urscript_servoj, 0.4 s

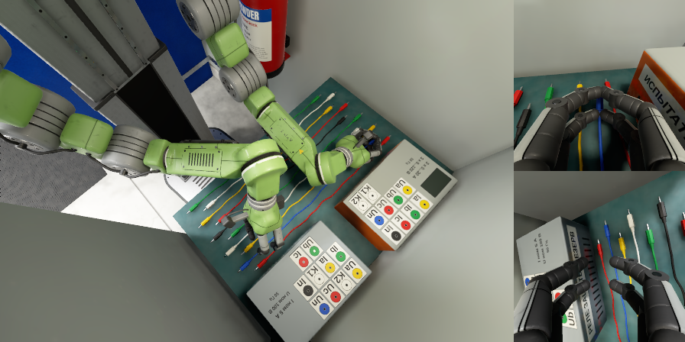R joints -29 -10 50 71 16 -130 -92, 513 -100 113, 31 -40 -86, -86 27 -43, 28, tips 18 -22 147, 18 22 146, -18 22 146, -18 -22 146. L joints -10 16 5 65 -32 -99 -148, 574 337 41, 24 85 -47, 96 -27 0, 0, tips 18 6 144, 18 -3 143, -18 -7 145, -18 9 145. Torso joints 761. Base. Camera 542 -99 746, -24 19 -95, 76 65 -6
servoj([-0.5098, -0.1790, 0.8791, 1.2349, 0.2842, -2.2724, -1.5973]) # right
rq_move(199) # right
set_thumb([0.018, -0.022, 0.147]) # right
set_index([0.018, 0.022, 0.146]) # right
set_middle([-0.018, 0.022, 0.146]) # right
set_ring([-0.018, -0.022, 0.146]) # right
servoj([-0.1696, 0.2730, 0.0805, 1.1380, -0.5562, -1.7337, -2.5878]) # left
rq_move(255) # left
set_thumb([0.018, 0.006, 0.144]) # left
set_index([0.018, -0.003, 0.143]) # left
set_middle([-0.018, -0.007, 0.145]) # left
set_ring([-0.018, 0.009, 0.145]) # left
set_torso([0.761])
set_base([0.000, 0.000, 0.0000])

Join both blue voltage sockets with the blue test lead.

set_thumb([0.018, -0.022, 0.146]) # right
servoj([-0.1155, 0.1569, 0.1722, 1.3351, -0.4062, -1.7254, -2.6660]) # left
set_thumb([0.018, -0.027, 0.119]) # left
set_index([0.018, 0.039, 0.104]) # left
set_middle([-0.018, 0.040, 0.102]) # left
set_ring([-0.018, -0.039, 0.103]) # left
